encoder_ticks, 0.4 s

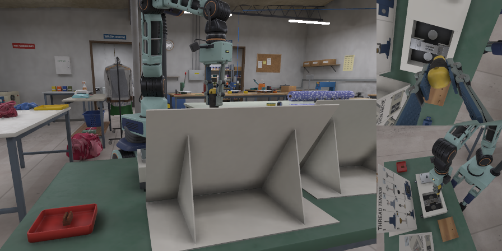R joints 49 12 48 104 -10 68 93, 451 -46 252, 0 0 -100, -100 0 0, 30. Torso joints 359. Base. Camera 960 -654 318, -71 68 -20, 69 72 0
2600,2186,2599,3231,1935,2825,3108,30,359,0,0,2048

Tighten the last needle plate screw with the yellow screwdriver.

2662,2255,2701,3192,1861,2847,2601,1,359,0,0,2048
